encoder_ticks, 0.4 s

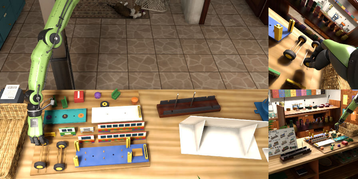R joints -51 47 20 15 129, -186 -727 95, 0 0 -100, -10 -100 0, 11, tips 15 34 124, 22 59 126, 5 60 126, -12 52 122. Torso joints 939. Base. Camera 80 -1480 1172, 16 68 -72, 98 -19 4
1472,2586,2279,2219,3517,11,15,34,124,22,59,126,5,60,126,-12,52,122,939,0,0,2048

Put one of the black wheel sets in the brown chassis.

1452,2593,2297,2218,3531,0,17,53,117,21,46,122,5,51,123,-12,53,122,939,0,0,2048
